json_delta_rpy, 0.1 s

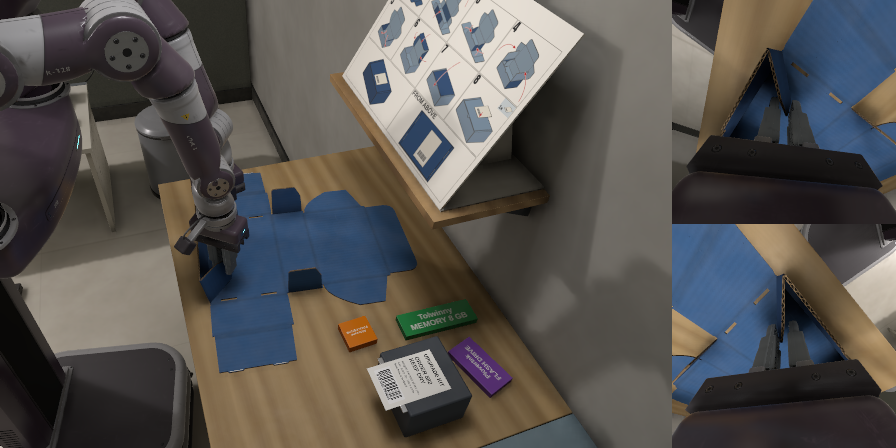R 392 -63 51, 0 1 -100, -89 46 0, 16. L 388 64 53, 0 0 -100, 87 49 0, 16. Base. Camera 461 -783 846, 14 71 -69, 99 -15 5

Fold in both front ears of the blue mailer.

{"right": {"position": {"x": 6.2, "y": -8.4, "z": 3.4}, "rotation": {"roll": 0.1, "pitch": 0.1, "yaw": -11.8}, "grip": 0.21}, "left": {"position": {"x": 5.5, "y": 8.9, "z": 3.4}, "rotation": {"roll": 0.2, "pitch": 0.1, "yaw": 11.9}, "grip": 0.21}}
